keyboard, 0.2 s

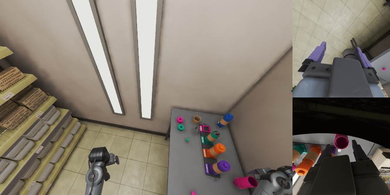R 645 801 58, 0 100 0, 11 0 -99, 67. L -231 789 142, 0 100 0, 97 0 25, 94. Base. Head -15 48. Camera 1798, 0 75 67, 100 0 0

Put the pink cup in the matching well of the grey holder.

R> f13 s1
